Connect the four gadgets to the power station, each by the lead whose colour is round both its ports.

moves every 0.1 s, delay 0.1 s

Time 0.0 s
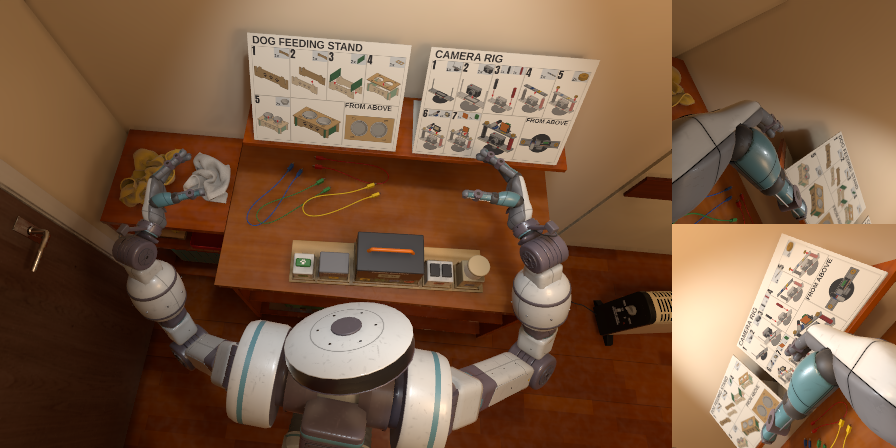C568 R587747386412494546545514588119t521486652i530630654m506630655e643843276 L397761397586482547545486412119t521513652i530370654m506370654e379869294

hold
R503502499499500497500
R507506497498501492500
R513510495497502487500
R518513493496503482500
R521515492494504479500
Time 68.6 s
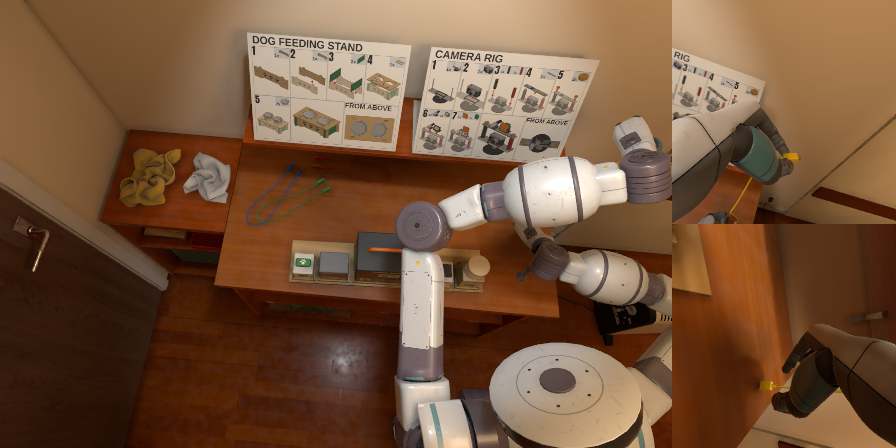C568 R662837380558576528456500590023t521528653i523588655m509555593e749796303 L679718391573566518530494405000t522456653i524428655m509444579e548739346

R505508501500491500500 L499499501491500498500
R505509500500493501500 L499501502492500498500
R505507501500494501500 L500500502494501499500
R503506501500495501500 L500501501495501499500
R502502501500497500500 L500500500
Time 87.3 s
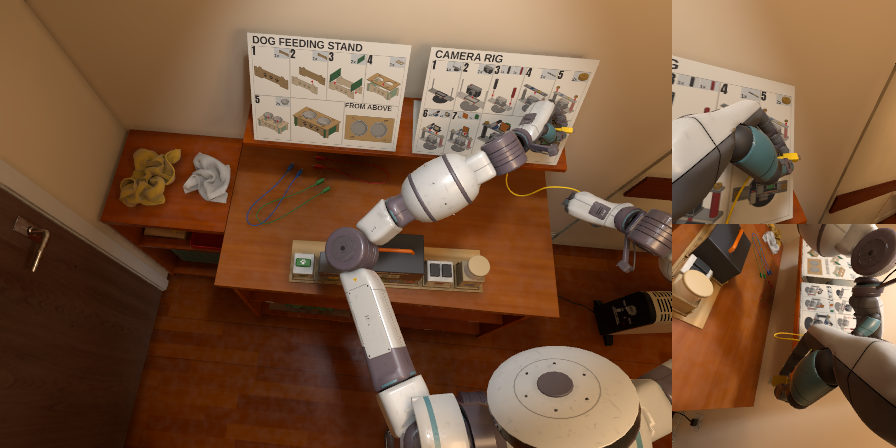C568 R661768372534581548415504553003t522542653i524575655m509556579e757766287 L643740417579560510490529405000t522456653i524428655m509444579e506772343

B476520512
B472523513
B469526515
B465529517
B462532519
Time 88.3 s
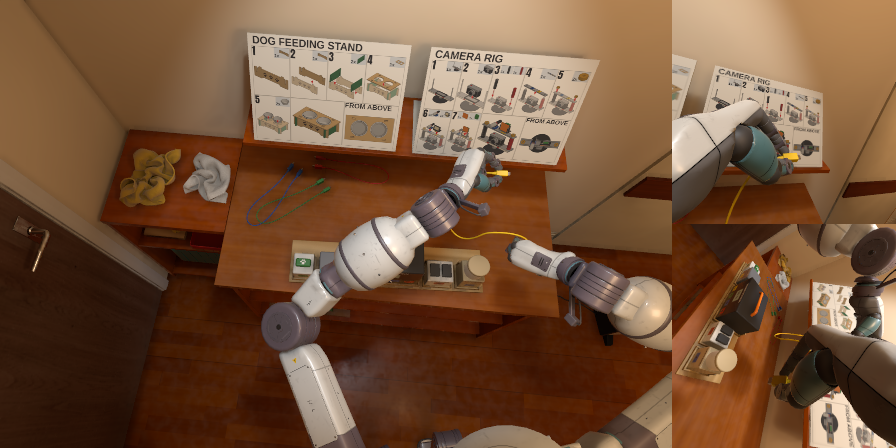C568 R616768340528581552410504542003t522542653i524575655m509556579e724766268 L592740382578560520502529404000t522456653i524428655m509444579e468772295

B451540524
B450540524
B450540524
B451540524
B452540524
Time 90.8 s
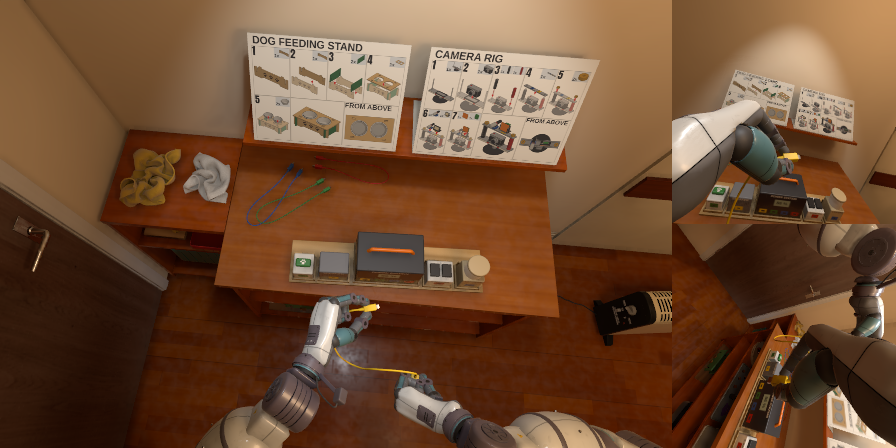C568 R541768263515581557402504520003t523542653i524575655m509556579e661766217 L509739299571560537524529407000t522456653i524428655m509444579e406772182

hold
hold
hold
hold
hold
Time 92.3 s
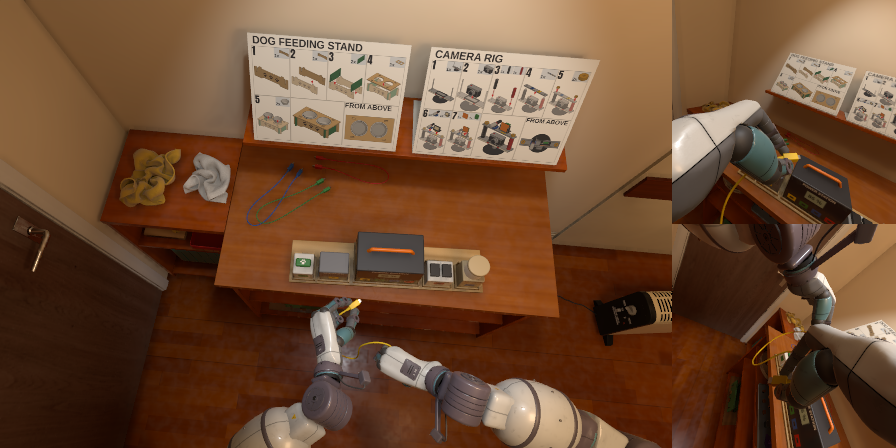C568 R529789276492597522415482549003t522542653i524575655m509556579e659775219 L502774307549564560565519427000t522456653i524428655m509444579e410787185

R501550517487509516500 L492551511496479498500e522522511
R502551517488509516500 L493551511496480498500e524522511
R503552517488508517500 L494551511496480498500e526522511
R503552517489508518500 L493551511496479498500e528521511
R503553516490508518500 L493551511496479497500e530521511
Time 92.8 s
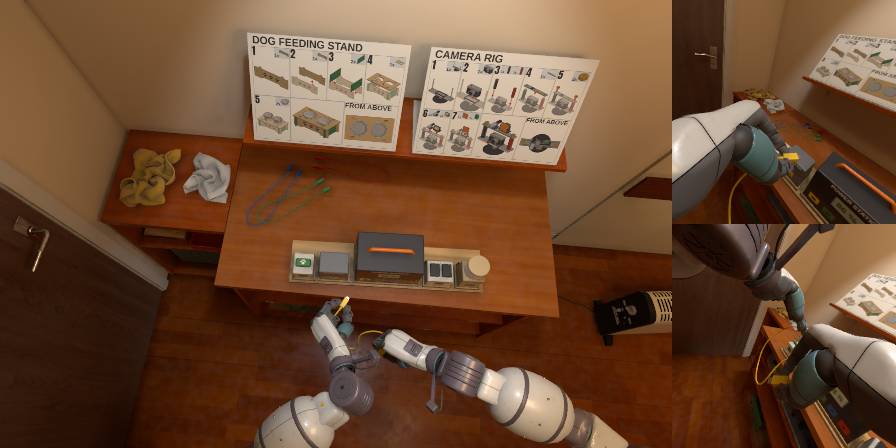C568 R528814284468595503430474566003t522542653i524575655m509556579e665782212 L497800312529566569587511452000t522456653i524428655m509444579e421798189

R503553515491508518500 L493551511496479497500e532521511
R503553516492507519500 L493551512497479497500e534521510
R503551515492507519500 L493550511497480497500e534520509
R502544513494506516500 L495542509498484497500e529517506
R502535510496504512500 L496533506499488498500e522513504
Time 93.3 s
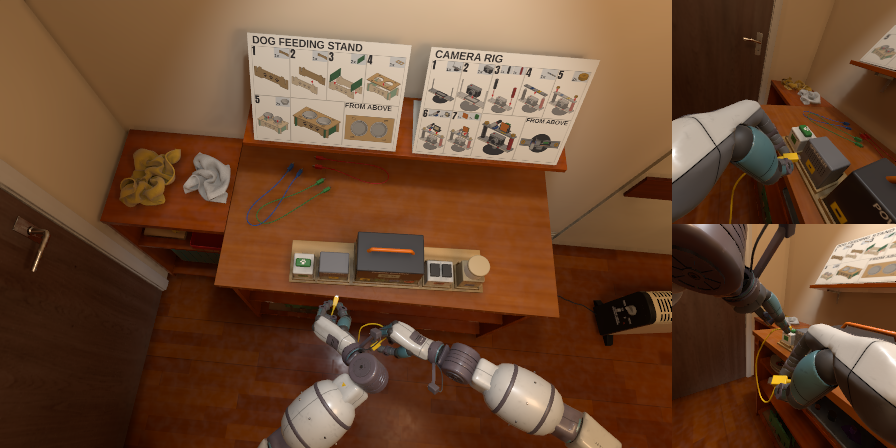C568 R528840291440580495449466579003t522542653i524575655m509556579e667789208 L493825318509569572599504484000t522456653i524428655m509444579e436809194

R501528508498503510500 L497527505499491499500e518510503
R501526507498503509500 L497526504499493499500e515510502
R501525507498504509500 L499523502e509509500
R501523506498503508500e496535491 L499521501500498500500
R501516504499502506500e497528492 L500514500
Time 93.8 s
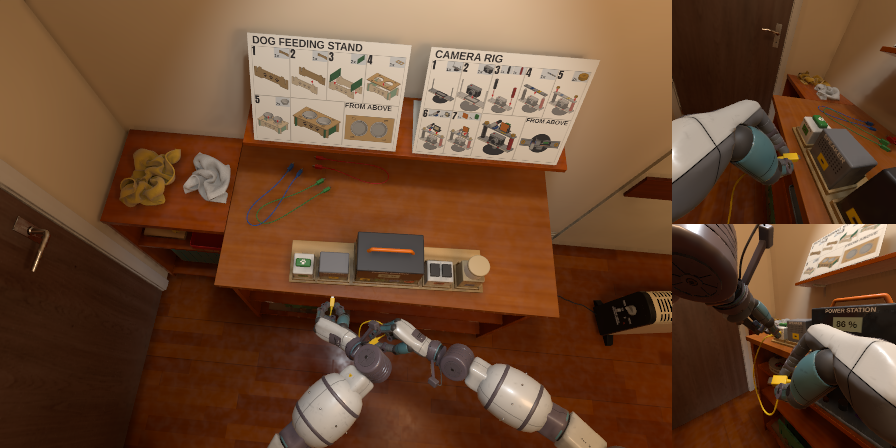C568 R528853295427568496460462583003t522542653i524575655m509556579e665801207 L491838320501570572600502496000t522456653i524428655m509444579e444815194

R501507502e498514496 L500508500
Re500504498
hold
hold
hold
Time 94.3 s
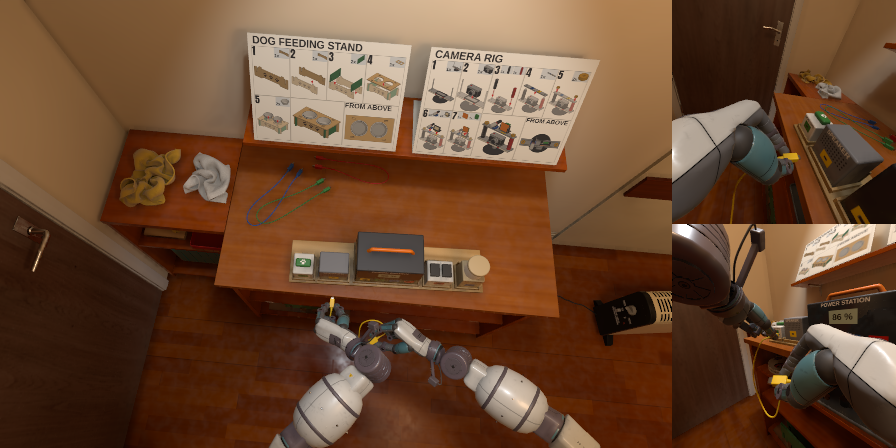C568 R529856296424565497463461584003t522542653i524575655m509556579e665808205 L491841320501569572600502497000t522456653i524428655m509444579e445816194

hold
L500500501
L501502508499500500500e505491505
L502505517499499500500e510481511
L502507524499498500500e516473515
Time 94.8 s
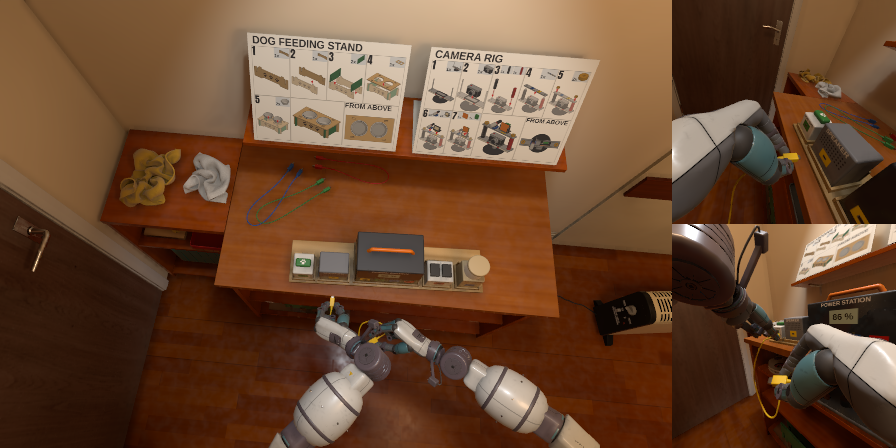C568 R529856296424565497462461584003t522542653i524575655m509556579e665808205 L491842322501570571600502497000t522456653i524428655m509444579e446815195

L501508527e521477514
L501504524499499499500e521484510
L501502517
L500500509
hold
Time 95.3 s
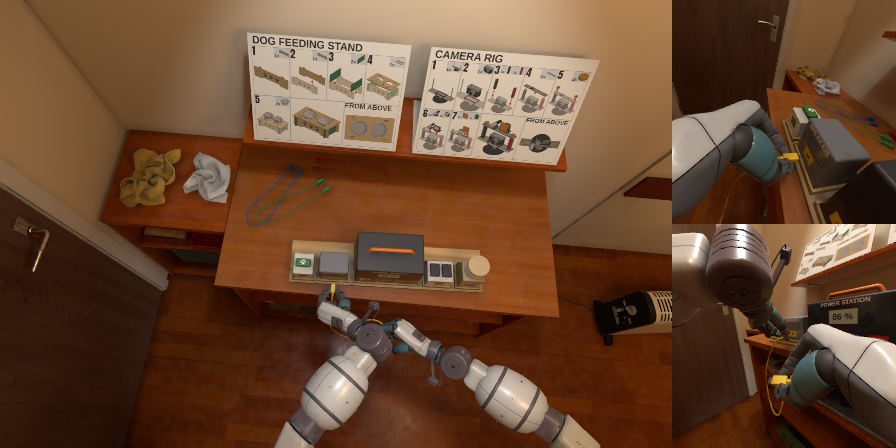C568 R529856296424565497462461584003t522542653i524575655m509556579e664808205 L492845333500571570600501499000t522456653i524428655m509444579e456806201

hold
hold
L500500500
hold
hold
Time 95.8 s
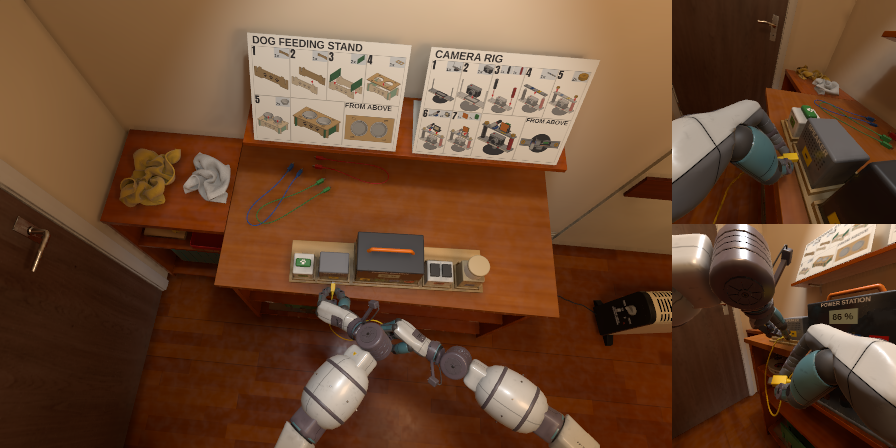C568 R529856296424565497462461584003t522542653i524575655m509556579e664808205 L492844333500571571600501499000t522456653i524428655m509444579e456806201

hold
hold
L500499505500500501500
L500498509
L501498510499499501500
L501499507
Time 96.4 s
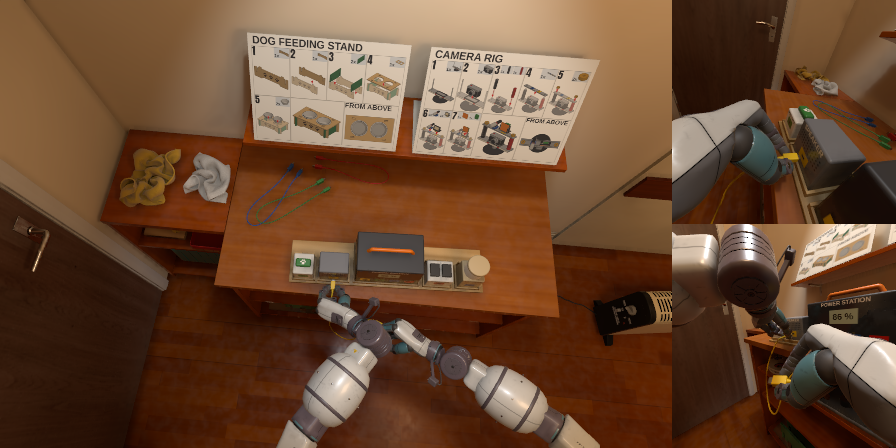C568 R529856296424565497462461584003t522542653i524575655m509556579e664808205 L492844336499571570600502499000t522456653i524428655m509444579e458805201

L502499505500500500500
L500500504
hold
hold
hold
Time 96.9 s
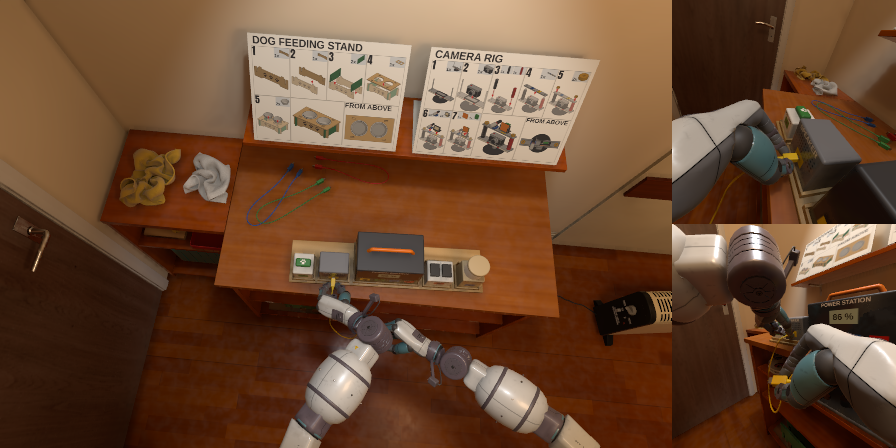C568 R529856296424565497462461584003t522542653i524575655m509556579e664808205 L492844337499571570600502500000t523456653i524428655m509444579e461804202

L500500501
hold
hold
hold
hold
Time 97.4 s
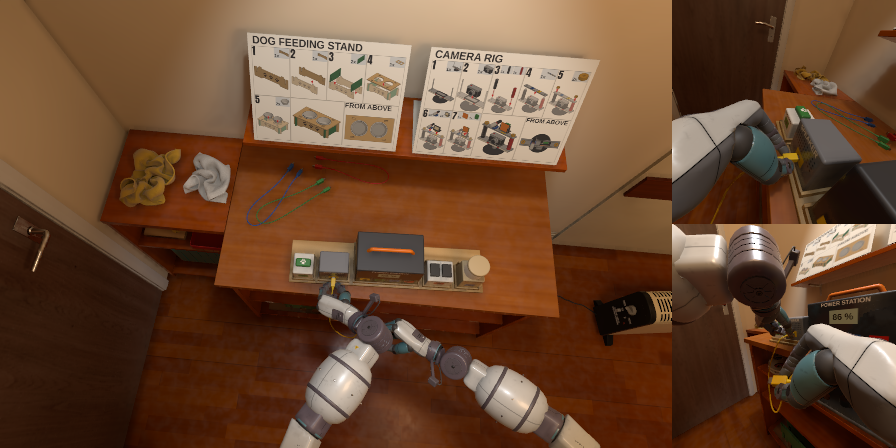C568 R529856296424565497462461584003t522542653i524575655m509556579e664808205 L492844338499571570600502500000t523456653i524428655m509444579e461804202

hold
hold
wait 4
L500500502500497497500e505495503
L501501504500495495500
L502500506500493493500e515490505
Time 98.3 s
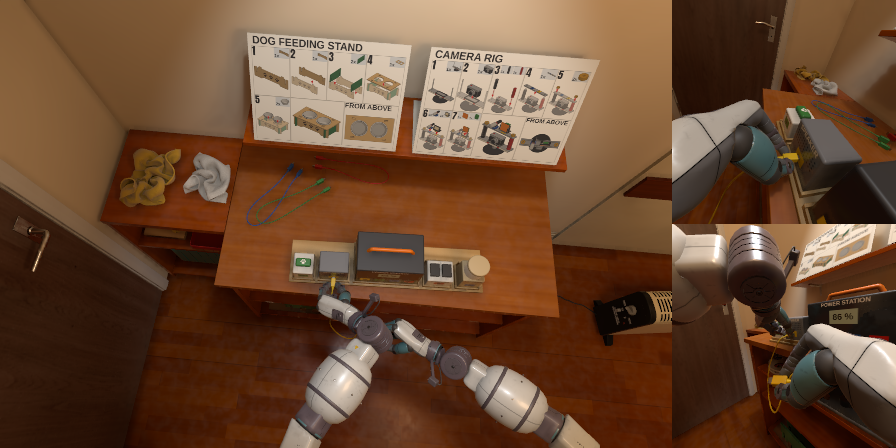C568 R529856296424565497462461584003t522542653i524575655m509556579e664808205 L492844338499571570600501501000t523456653i524428655m509444579e462804202

L501501507500493493500e516489505
L500500506500495495500e513491504
L501501504
L500501501500502502500
L500502499500505506500
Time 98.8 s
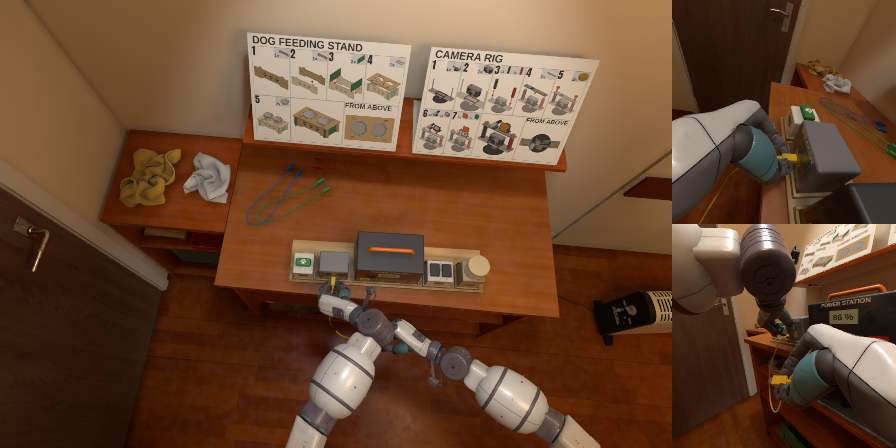C568 R529856296424565497462461584003t522542653i524575655m509556579e664808205 L492844339499571570599492510000t521456652i524428655m509444579e467800204

L500501499500505505500
hold
hold
hold
hold
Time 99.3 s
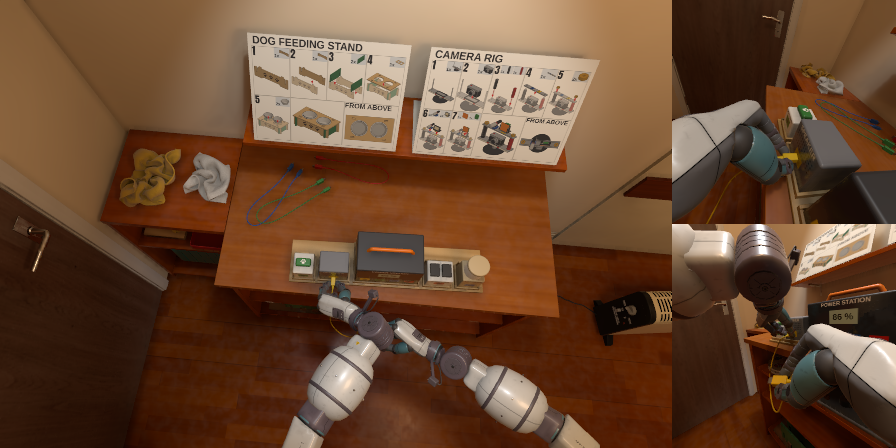C568 R529856296424565497462461584003t522542653i524575655m509556579e665808205 L492844339498571570600497505000t523456653i524428655m509444579e464801203

hold
hold
hold
Re500505498
Re499511496
Re498516494
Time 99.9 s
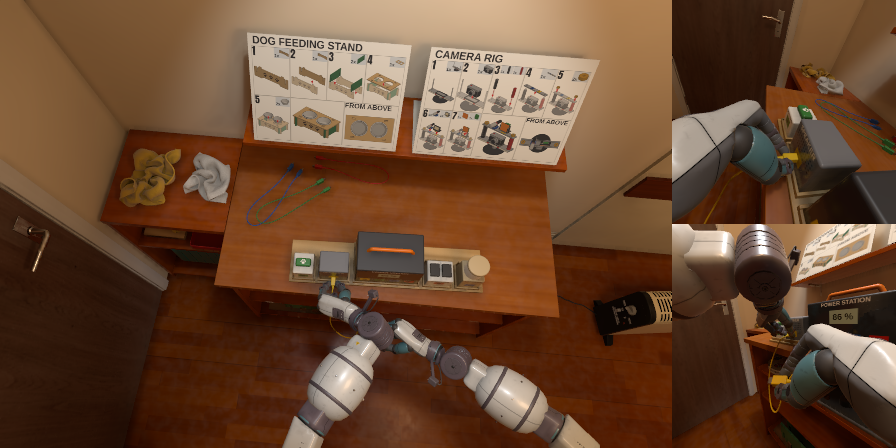C568 R529856296424565497462461584003t522542653i524575655m509556579e664809205 L492844339499571570600497505000t523456653i524428655m509444579e464801203

Re498517493
R500500500e497519492
Re496522491
Re495525490
Re493528489 Lt503476491i504523491
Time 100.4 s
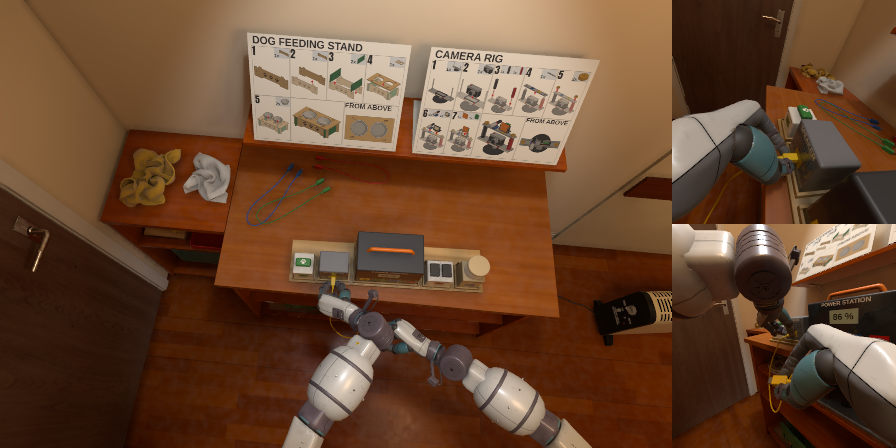C568 R529856296424565496462461584003t522542653i524575655m509556579e663818201 L492844339499571570600497505000t523456653i524428655m509444579e464801203

Re491530488
Re489533487
Re486536486
Re482539484
R500500501e479539484
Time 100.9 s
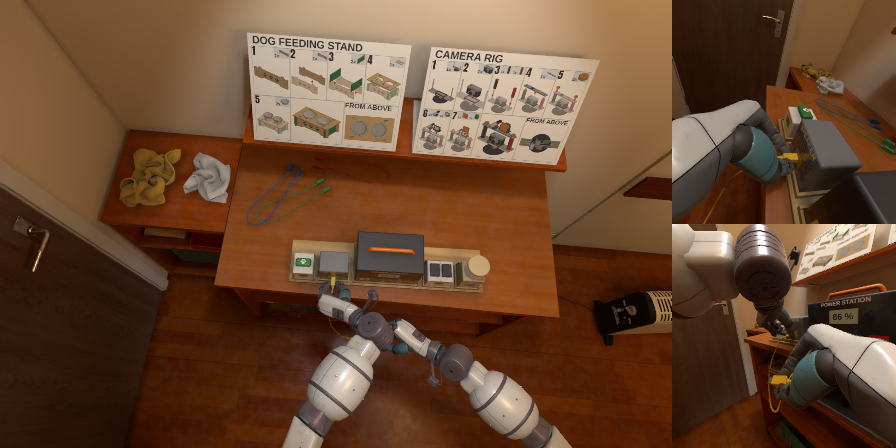C568 R528856296424565496462461584003t522542653i524575655m509556579e658834195 L492844338499571570600497505000t523456653i525428655m509444579e464801203

Re485527489
hold
hold
hold
hold
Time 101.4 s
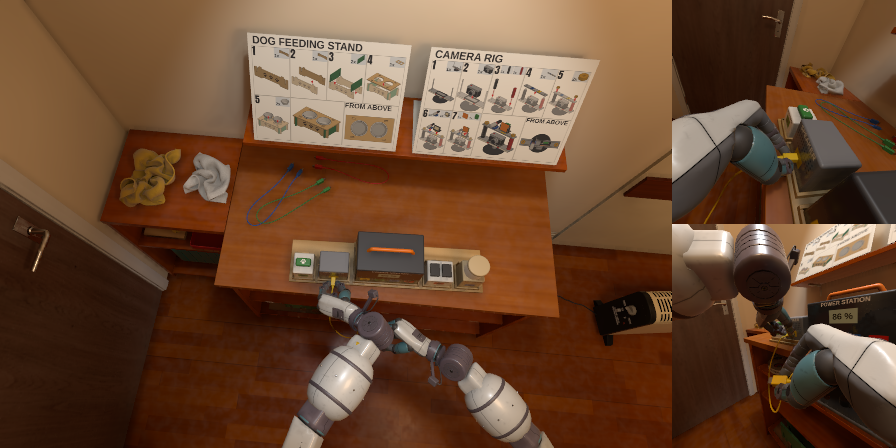C568 R528856296424565496462461584003t522542653i524575655m509556579e653844190 L492844339499571570600497505000t523456653i525428655m509444579e464801203

R500499501499503500500 L501500499t502484494i502516494
R500498501499505500500 Lt500496499i500504499
R499498501499506500500 L500500498t500501500i500499500
R499498501499506500500
R498498502499507499500 Lt500501500
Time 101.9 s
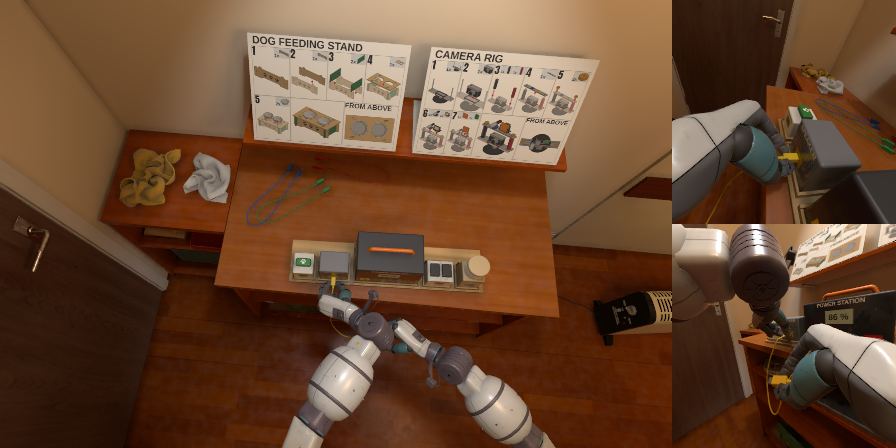C568 R528855297424565501469462587003t522542653i524575655m509556579e654843190 L492844338499571570600497505002t523458653i525426655m509444579e463801203

R498497502499509499500 Li500500499
R497496503498512500500 L500495496t500503500i500497500
R497495504497515500500e477533485 L500490491t499507500i499493500m500501505
R496493505496519500500e464544482 L500487488t499506500i498493500m500502509
R496492506496521500500e452549481 L500486488t499503500i498497500m500502509
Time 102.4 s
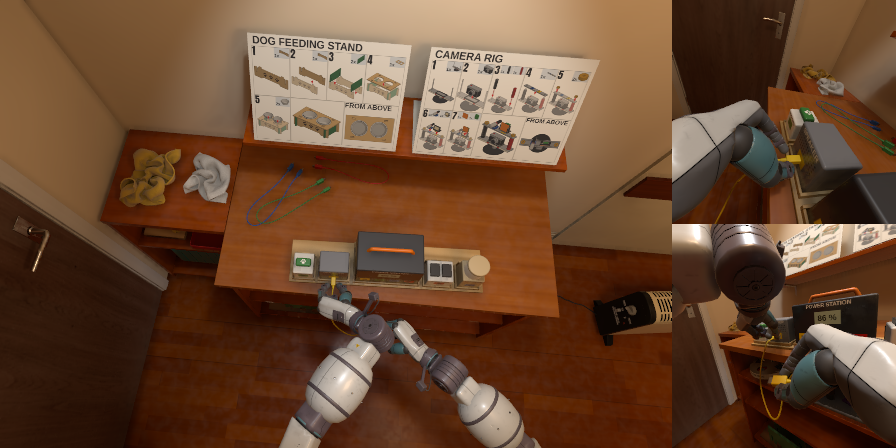C568 R527853299426566515489467594003t522542653i524575655m509556579e645855185 L492841335499571570600497505010t522464653i524420655m509446584e459801203

R495493506496522501500 L500480486i499500500m500500507
R495493506496522501500 L499471483500501500500m500499504e478488498
R495493506496522501500 L493465476499504500500m500500503e462484494
R495492506497522501500 L484465470498509501500m500499502e446480488
R494492506497521501500 L471477463497515502500e429486477
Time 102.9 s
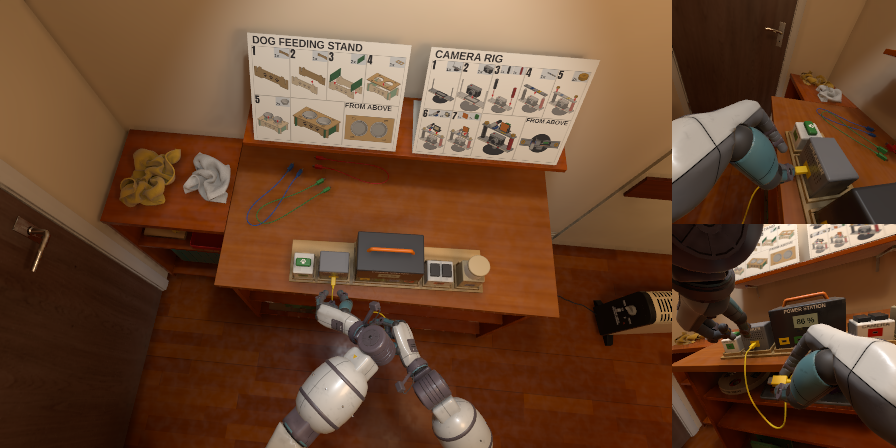C568 R526850303433566534521473594003t522542653i524575655m509556579e623872179 L491828326501571570600498502011t522464653i523420655m509446592e450797202

R493492506496521502500 L462491459497520502500e419493465
R493493505496522502500 L457500457496522502500m500500501e416498455
R492493506497522502500 L457500457496523503500e422499450
R492493506497522502500 L458500456496524503500e426495445
R493493506497521502500e456500511 L458500456497524503500e432494441
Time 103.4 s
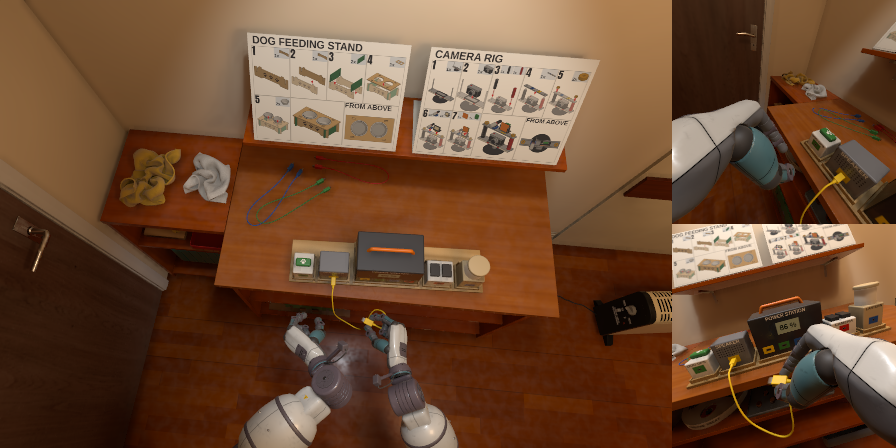C568 R523846307446565553555480581003t522542653i524575655m509556579e593882177 L473824306520575563595502468011t522464653i523420655m509446593e412793185

R492493506497521502500e475493520 L458500457498523503500e438492438
R493493507497521503500e485488527 L458500457498523503500e444492436
R493493507498522503500e480487527 L459500458498523504500e450489434
R492493507498521503500e481485529 L459500457498524504500e455488432
R491493507498521503500e484481533 L459500458499524503500e461486432
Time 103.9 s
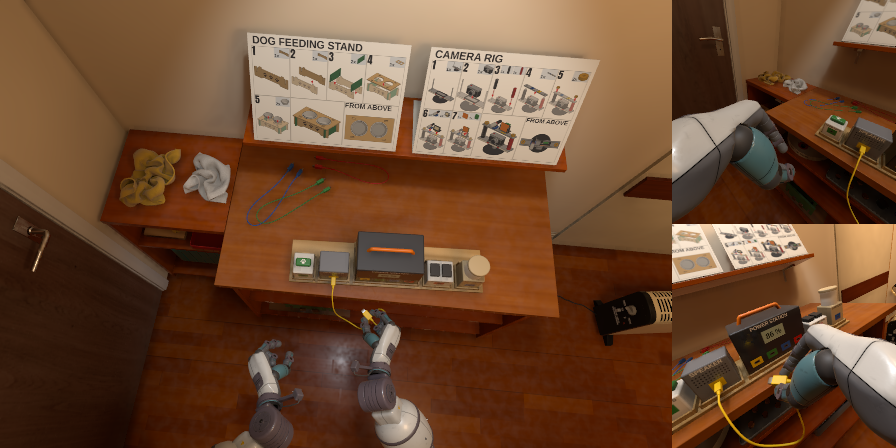C568 R521842311464565567582487556003t522542653i524575655m509556579e579879186 L453825284536579549575507434011t522464653i523420655m509446593e382789155

R493492508498521504500e479481531 L458499458499523503500e467485433
R493493508498521504500e467484523 L459500458499523504500e472483435
R492493508498521504500e458486517 L459500458500523504500e478482438
R492493507499521503500e457485515 L459500459500523503500
R492493507499521503500e459483514 L460499460500522503500
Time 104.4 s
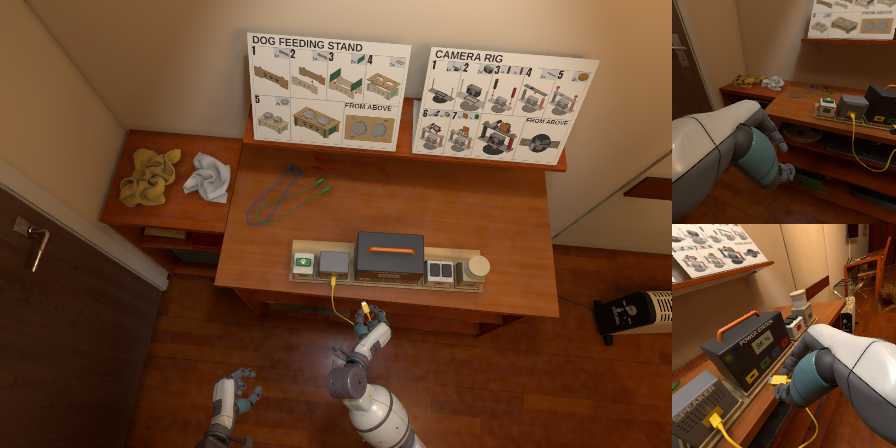C568 R519838316488564576598495520003t522542653i524575655m509556579e562870200 L431825260546583530540510409011t522464653i523420655m509446593e364779117

R493496508500519504500 L462499462501521503500
R494498508500518504500e462484507 L464500464501520503500
R496507505500513502500e470491500 L467500468501518502500
R496515502500507501500e484499495 L472499473501516502500
R499518501 L481500481501511501500
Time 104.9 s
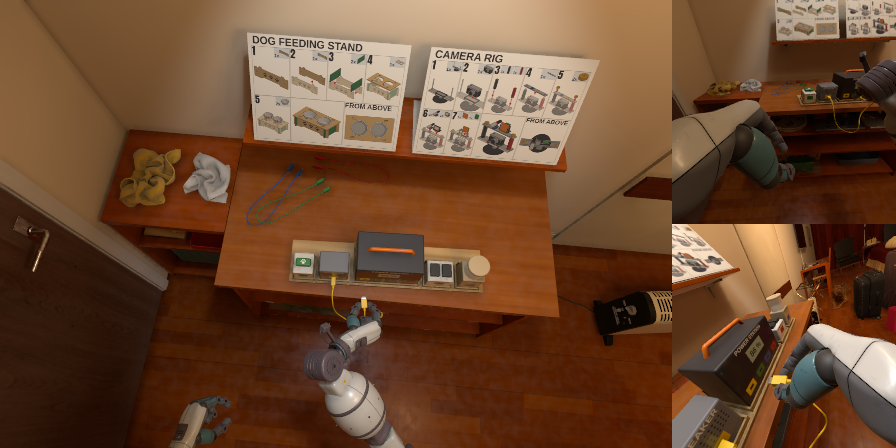C568 R517839318505564577600500494003t522542653i524575655m509556579e547865202 L414825242549586516508513401011t522464653i523420655m509446593e361777098

hold
L498500498
hold
R500501500
hold
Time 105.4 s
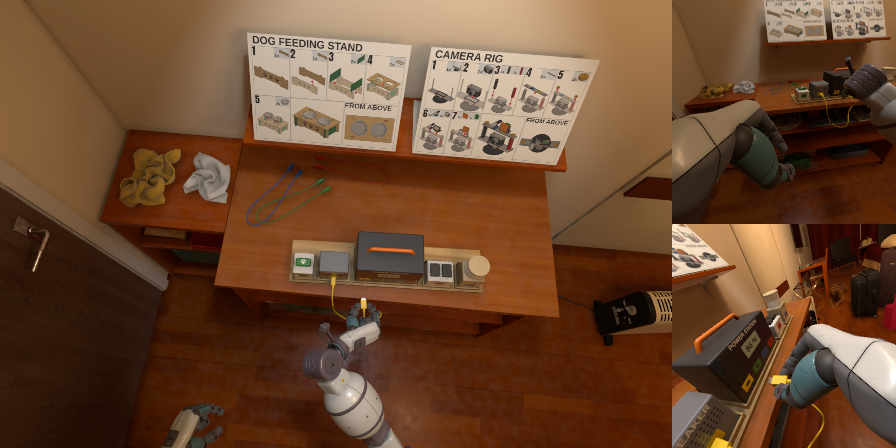C568 R517842319505564577600500494003t522542653i524575655m509556579e547866202 L412825240550586514503514401011t522464653i523420655m509446593e360778096

hold
hold
R501503508498501500500
R502507517497503501500
R502510525497504502500
R502511527497504503500
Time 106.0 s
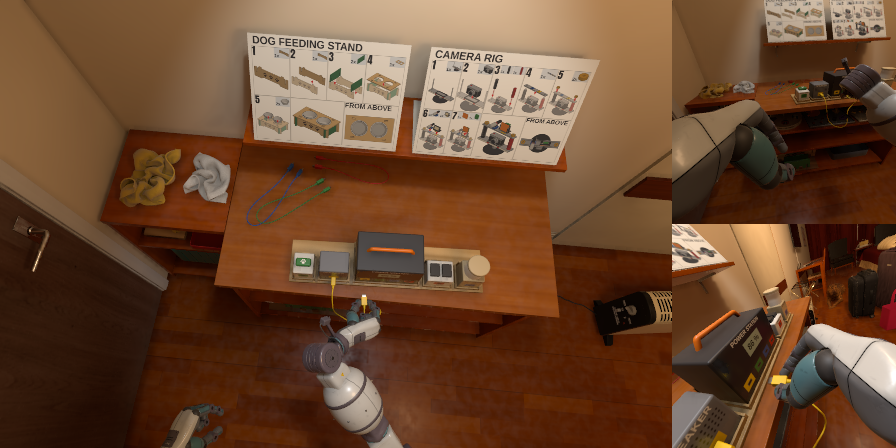C568 R518844323506566575600501491003t522542653i524575655m509556579e546864203 L412824240550586514503514401011t522464653i523420655m509446593e360777096

R503507524498503502500
R502502518
R501500510
hold
hold
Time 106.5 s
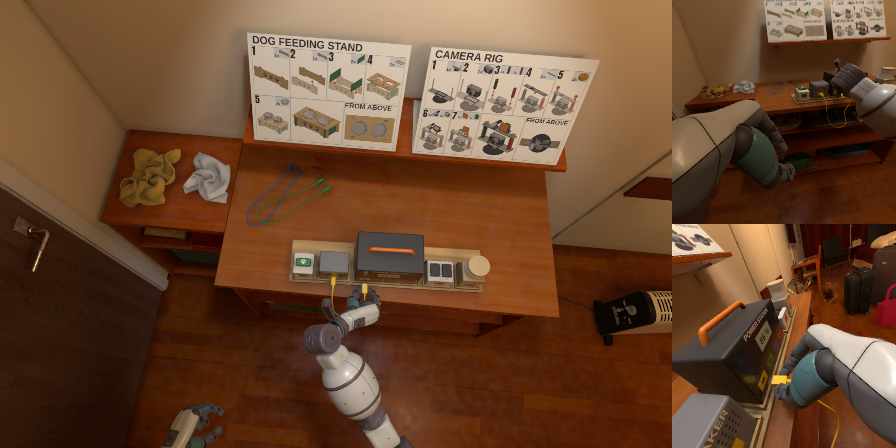C568 R519846332507568573599503488003t522542653i524575655m509556579e542858209 L412824240550586514503514401011t522464653i523420655m509446593e360777096

hold
hold
hold
hold
R500499501
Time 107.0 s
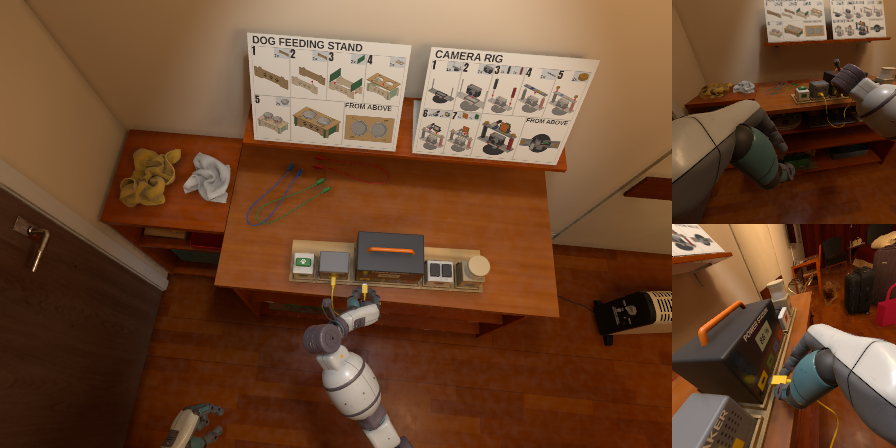C568 R519846332507568573599503488003t522542653i524575655m509556579e542858209 L412824240550586514503514401011t522464653i523420655m509446593e360778096

R500498504499502501500
R500497507497503501500
R499497508
R500499506
R500500505
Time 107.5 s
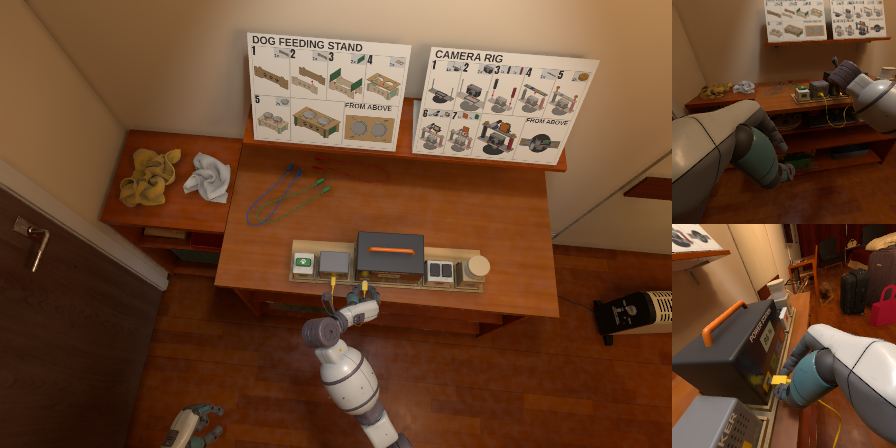C568 R519846335509570571599503485003t522542653i524575655m509556579e540855211 L412825240550586514503514401011t522464653i523420655m509446593e360777096

R501499504
R500499503
hold
hold
hold
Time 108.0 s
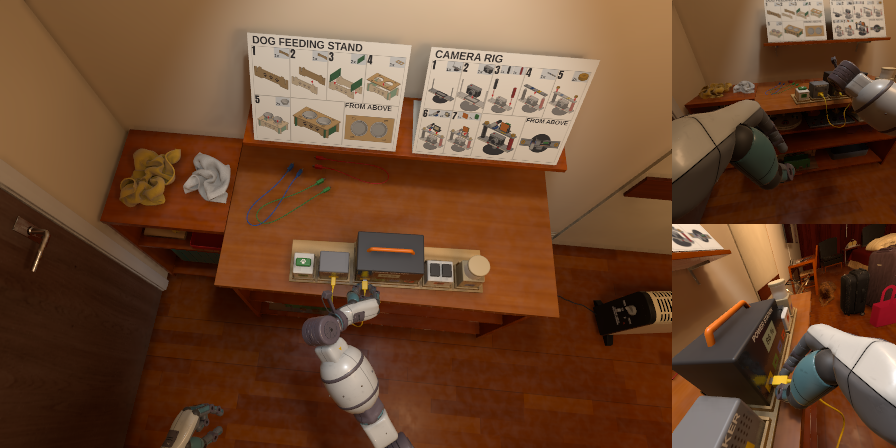C568 R519845335509570571599503485003t520543653i524575655m509556579e540854212 L412824240550586514503514401011t522464653i523420655m509446593e360778096

Rt503512497
R500500501500501502500
R500500501500502507500
R501500501501502509500
R501500502
R500501503500501502500
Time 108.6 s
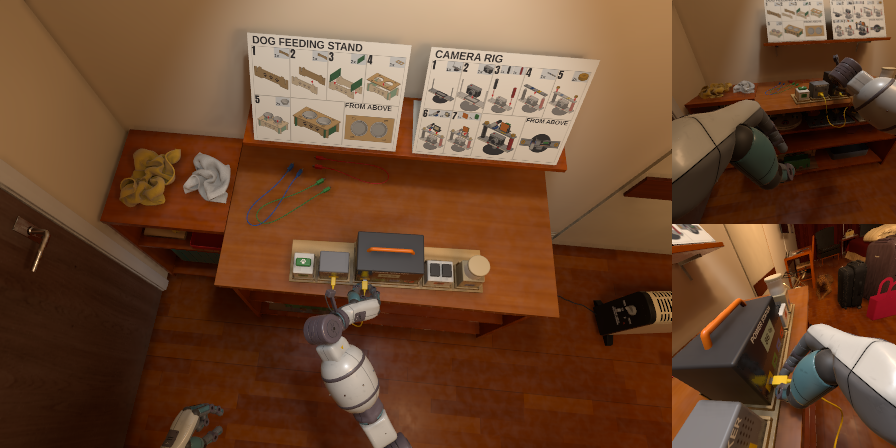C568 R519845335505570571598510483003t520543653i524576655m509556579e538854212 L412824240550586514503514401011t522464653i523420655m509446593e360778096

R500500503
hold
hold
hold
R500501504501502501500t505513496i502485496
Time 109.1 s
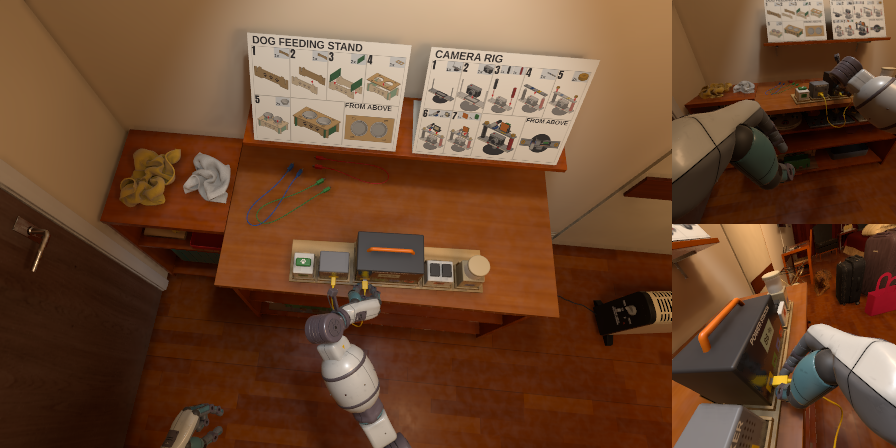C568 R519845336504570571598512482002t520543653i524576655m509556579e538853212 L412824240550586514503514401011t522464653i523420655m509446593e360778096

R499501506501504503500t505519494i503480493
R500501509500506505500t506520493i503479492
R501500510500506506500t506520493i504478492
R501500509501505505500
hold
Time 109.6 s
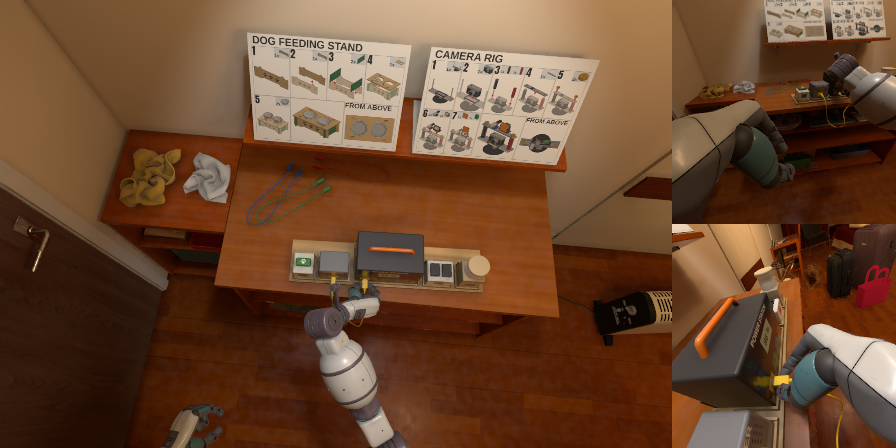C568 R519845337505570571595519474001t517545652i524576655m509556579e534850214 L412824240550586514503514401011t522464653i523420655m509446593e360777096

R500502503500498498500t506519493e506501502
R500502501500494494500
R500502501500495495500
R500501501
hold
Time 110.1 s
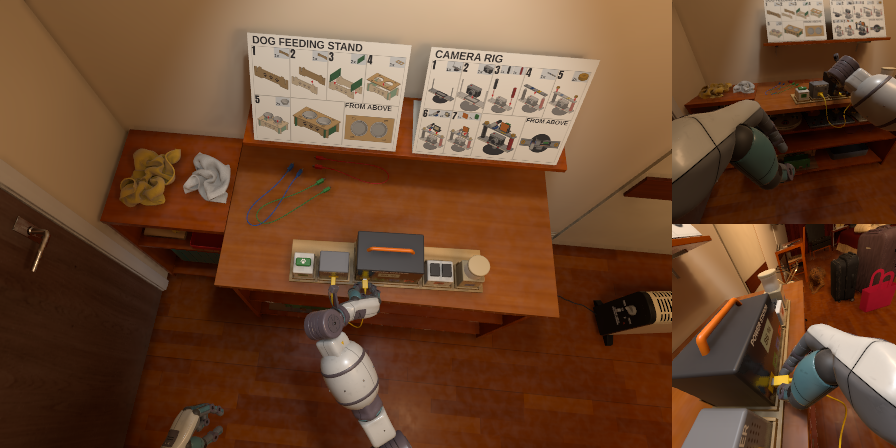C568 R519845337506570571596515478001t518544652i524576655m509556579e537851213 L412824240550586514503514401011t522464653i523420655m509446593e360777096

hold
hold
hold
R500500504t507529489i505469487
R499501506t507534486i506464484
R500500509500502503500t508534485i507463483
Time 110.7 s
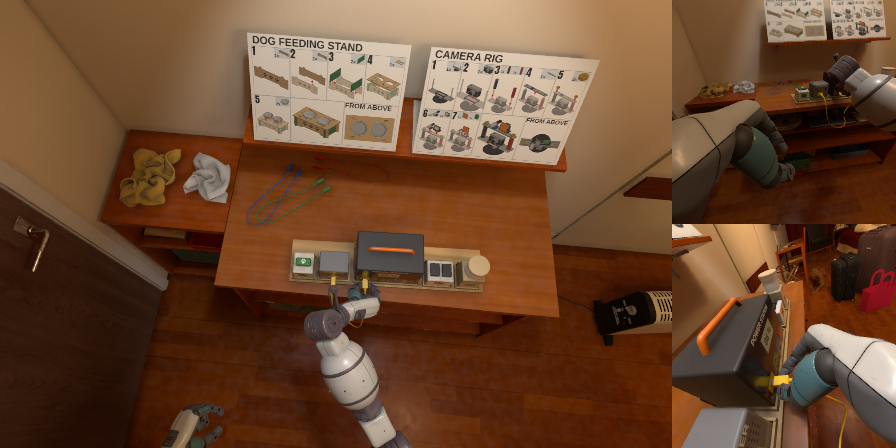C568 R519845337506570571596514478001t518545652i524576655m509556579e537851213 L412824240550586514503514401011t522464653i523420655m509446593e360777096

R500501512500504505500
R500501511501504505500
R499502507
R499502502500498498500
R499502499500494495500
